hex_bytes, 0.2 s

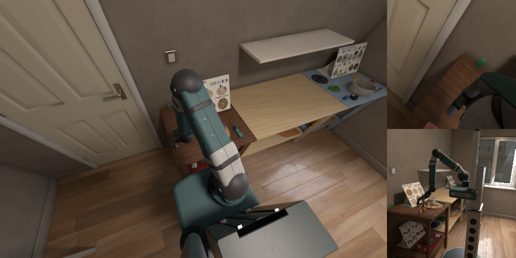R -120 813 450, -11 99 -5, -38 0 92, 20, tips 16 22 125, 15 72 125, 6 44 74. Base. Head -19 56. Camera 1661, 0 83 56, 100 0 0

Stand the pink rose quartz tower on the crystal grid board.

7FD808809800800800C88800800800800800800800800800800800800800800
